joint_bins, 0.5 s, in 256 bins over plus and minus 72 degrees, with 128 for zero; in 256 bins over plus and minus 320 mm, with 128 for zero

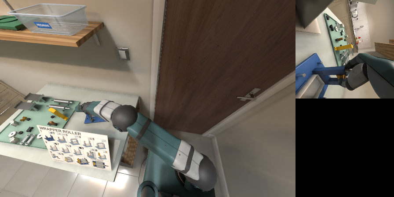R joints -73 63 63 -1 -42, 307 759 121, 50 25 -83, -27 95 13, 17, tips 14 33 124, 21 64 125, 4 67 125. Torso joints 660. Base. Camera 13 189 803, 59 13 -80, 21 -98 0

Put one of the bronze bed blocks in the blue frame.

128 133 126 125 128 6 128 128 128 128 128 128 128 128 128 128 128 128 128
